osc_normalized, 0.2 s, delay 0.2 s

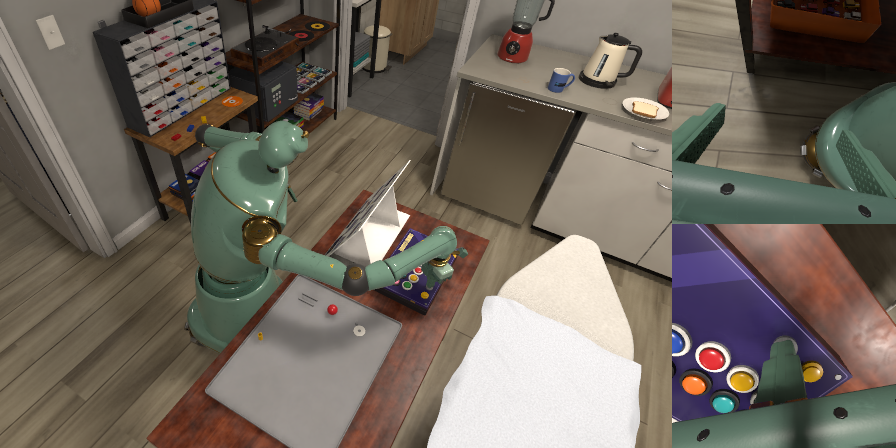R 712 -289 791, 1 0 -100, 41 -91 1, 0. L 209 353 558, 49 -42 -77, -65 -76 0, 110. Base. Camera 315 -1135 1930, 6 70 -71, 100 -6 3

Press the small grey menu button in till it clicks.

[-0.162, -0.081, 0.077, -0.001, -0.002, 0.107, 0.64, 0.000, 0.000, 0.000, 0.000, 0.000, 0.000, -1.00, 0.000, 0.000, 0.000]
